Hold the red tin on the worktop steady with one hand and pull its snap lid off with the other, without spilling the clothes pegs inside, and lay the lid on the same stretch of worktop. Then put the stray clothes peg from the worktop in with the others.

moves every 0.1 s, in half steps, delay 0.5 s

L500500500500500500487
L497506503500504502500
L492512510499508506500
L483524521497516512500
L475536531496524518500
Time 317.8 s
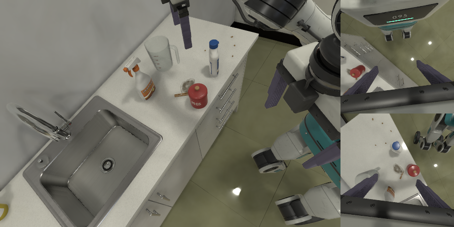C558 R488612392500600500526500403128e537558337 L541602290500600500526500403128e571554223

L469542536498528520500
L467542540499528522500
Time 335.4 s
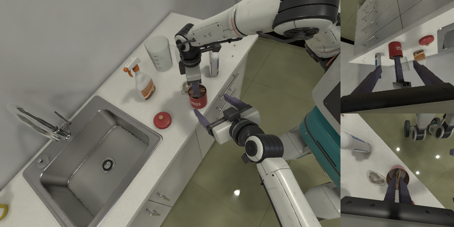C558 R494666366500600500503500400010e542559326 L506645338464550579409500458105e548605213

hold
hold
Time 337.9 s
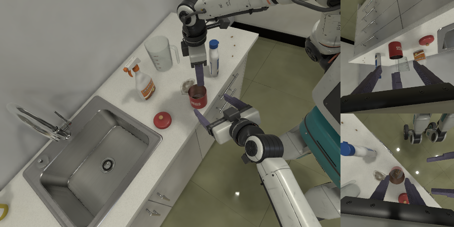C558 R499642366500600500504500400051e558547328 L506645338464550579409500458105e548605213

hold
hold
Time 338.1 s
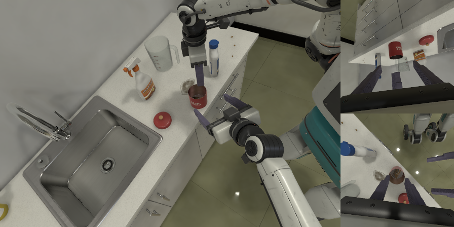C558 R499642366500600500504500400051e558547328 L506645338464550579409500458105e548605213

hold
hold
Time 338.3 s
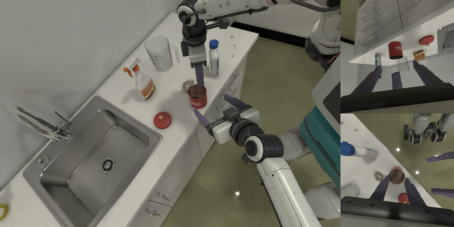C558 R499642366500600500504500400051e558547328 L506645338464550579409500458105e548605213

hold
hold
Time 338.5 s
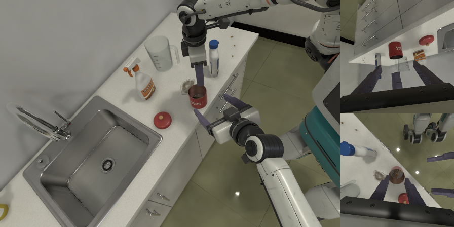C558 R499642366500600500504500400051e558547328 L506645338464550579409500458105e548605213

done
